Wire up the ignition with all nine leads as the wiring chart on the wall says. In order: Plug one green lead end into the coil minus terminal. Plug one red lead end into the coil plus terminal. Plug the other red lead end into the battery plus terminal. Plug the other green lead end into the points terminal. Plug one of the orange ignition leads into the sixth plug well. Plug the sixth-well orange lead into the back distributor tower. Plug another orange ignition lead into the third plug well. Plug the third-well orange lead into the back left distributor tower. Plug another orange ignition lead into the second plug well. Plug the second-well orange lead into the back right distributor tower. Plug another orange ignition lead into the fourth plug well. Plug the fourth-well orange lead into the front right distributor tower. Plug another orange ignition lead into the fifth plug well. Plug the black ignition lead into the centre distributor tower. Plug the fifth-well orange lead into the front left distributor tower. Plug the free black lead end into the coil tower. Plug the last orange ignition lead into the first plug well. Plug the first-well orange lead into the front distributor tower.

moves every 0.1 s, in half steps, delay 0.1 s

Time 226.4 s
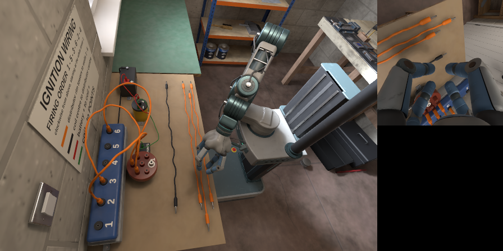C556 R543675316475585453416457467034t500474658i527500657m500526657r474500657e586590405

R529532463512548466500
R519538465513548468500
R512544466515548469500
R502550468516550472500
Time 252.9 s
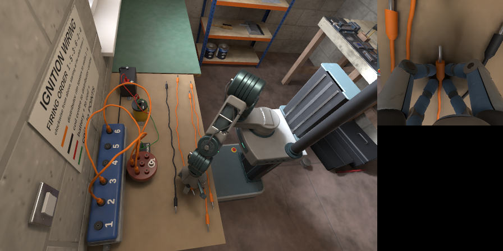C556 R532719314500600499410501543023t500477657i524500657m500519657r482500657e560603357

Rm500496500r504500500
Rm500496500r504500500
Rm500495500r504500500
Rm500495500r505500500
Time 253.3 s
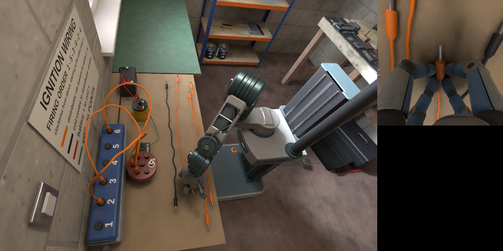C556 R532719315500600500410500543021t500477658i525500658m500516658r485500658e560603357

R502504501m500494500r506500500
Rm500493499r507500499
Rm500492499r502500499
Rm500491498
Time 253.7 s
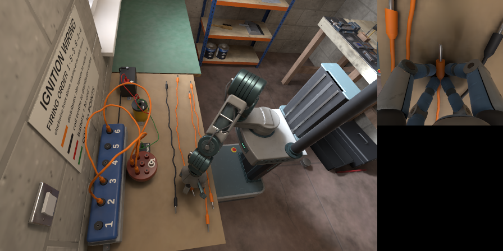C556 R532718315500600500410500543019t500477658i525500658m500515660r486500659e560603357

Rt500508497i488500495m500484492r516500492
Rt500516492i476500488m500473482r528500483
Rt500521488i468500481m500464473r537500474
Ri471500482m500465474
